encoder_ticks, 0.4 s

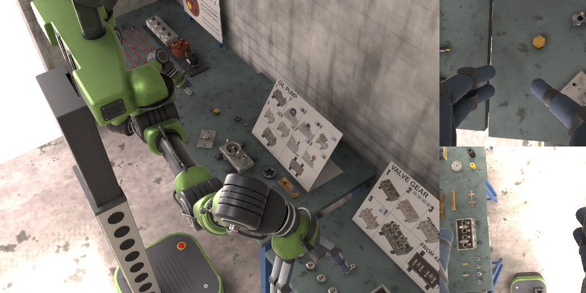R joints 95 91 58 49 -115 108, 99 -909 1685, 1 -48 -88, -100 -3 0, 126, tips 0 -75 146, 12 74 147, -12 74 147. L joints 38 -8 114 41 -104 49, 441 380 1034, 48 14 -87, -2 -99 -17, 38, tips 0 28 146, 12 -27 147, -12 -27 147. Torso joints 820. Base. Camera -188 -1196 2517, 29 60 -75, 86 -50 -8
3134,3088,2703,2607,736,3277,126,0,-75,146,12,74,147,-12,74,147,2480,1954,3341,2512,861,2607,38,0,28,146,12,-27,147,-12,-27,147,820,0,0,2048

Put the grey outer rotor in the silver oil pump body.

3134,3088,2704,2607,736,3277,126,0,-75,146,12,74,147,-12,74,147,2481,1953,3342,2513,860,2607,38,0,28,146,12,-27,147,-12,-27,147,820,34,7,1934
